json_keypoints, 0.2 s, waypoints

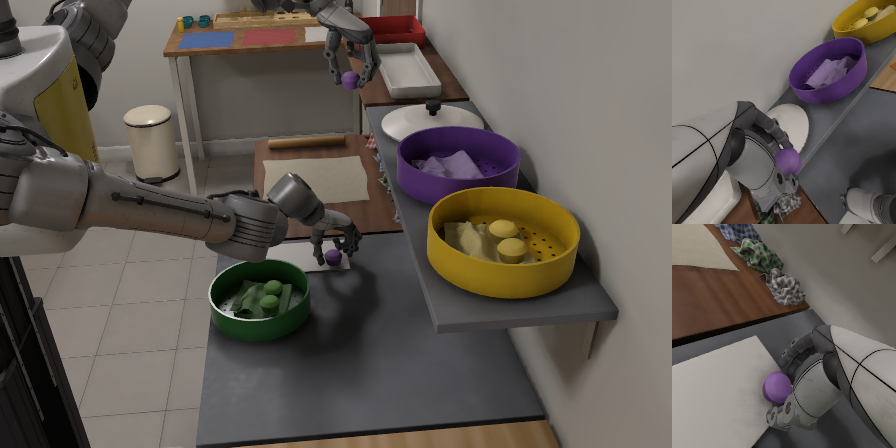R 549 300 32, 0 0 -100, 91 42 0, 57, tips 13 14 134, 26 87 136, 7 88 135, -11 43 71. L 596 309 458, 0 1 -100, -94 33 0, 31, tips 14 -25 134, 26 -73 136, 7 -73 135, -11 -44 65. Base. Camera 464 -963 919, 6 84 -54, 100 -9 -3
{"right": {"points": [549.3, 300.2, 151.9, 513.9, 283.9, 32.0, 584.2, 316.3, 31.8], "thumb": [12.5, 13.9, 134.2], "index": [25.8, 87.5, 135.6], "middle": [6.9, 87.6, 135.0], "ring": [-10.8, 43.3, 71.0]}, "left": {"points": [596.1, 307.8, 578.1, 571.7, 317.0, 458.2, 620.2, 300.1, 458.1], "thumb": [14.4, -25.2, 134.4], "index": [25.6, -72.5, 135.6], "middle": [7.1, -72.9, 134.9], "ring": [-10.7, -44.4, 65.1]}, "base": [0.0, 0.0, 0.000]}

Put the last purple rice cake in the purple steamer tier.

{"right": {"points": [549.3, 300.2, 146.8, 514.2, 284.1, 26.9, 584.3, 316.4, 26.8], "thumb": [12.8, 13.7, 134.3], "index": [25.8, 87.6, 135.6], "middle": [6.9, 87.7, 135.0], "ring": [-10.8, 43.4, 70.9]}, "left": {"points": [615.0, 278.7, 584.3, 598.1, 284.2, 464.2, 632.8, 272.7, 464.3], "thumb": [12.4, -29.3, 133.0], "index": [25.5, -70.8, 135.4], "middle": [6.9, -71.5, 134.7], "ring": [-10.7, -44.5, 65.5]}, "base": [0.1, -0.1, 0.000]}
